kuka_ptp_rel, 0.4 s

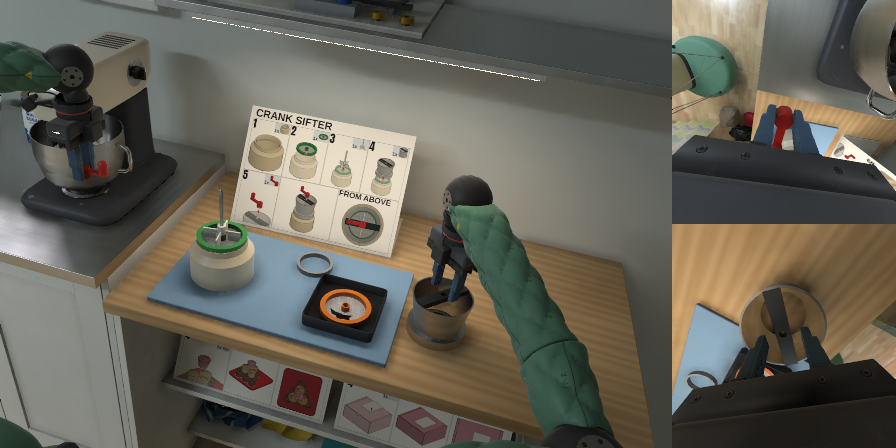R joints 127 83 -114 99 -84 101 -105, 645 -681 119, 0 0 -100, -86 -52 0, 46. L joints 134 28 -118 99 -53 82 -47, 735 61 255, 0 0 -100, 97 -25 0, 23. Torso joints 493. Camera -309 -424 872, 84 -2 -55, 4 -100 9

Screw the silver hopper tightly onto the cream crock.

R: PTP_REL {A1 2.21, A2 0.25, A3 -4.99, A4 0.54, A5 -0.39, A6 -2.79, A7 -0.07}
L: GRIP(0.0)
